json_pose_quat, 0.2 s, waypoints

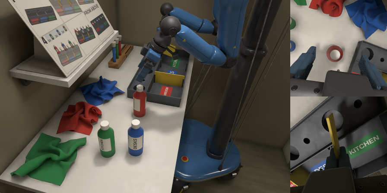R 349 -161 134, 3 -1 -100, -41 -91 0, 8. L 358 336 234, 46 8 -88, 17 -99 0, 94. Base. Camera 164 1080 704, 18 -77 -62, -97 -25 3
{"right": {"position": [0.349, -0.161, 0.134], "rotation": [0.001, 0.978, -0.210, 0.014], "gripper": 0.008}, "left": {"position": [0.358, 0.336, 0.234], "rotation": [0.021, -0.967, -0.083, -0.240], "gripper": 0.094}, "base": [0.000, 0.000, 0.000]}

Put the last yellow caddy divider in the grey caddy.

{"right": {"position": [0.322, -0.147, 0.133], "rotation": [0.000, 0.990, -0.137, 0.013], "gripper": 0.000}}
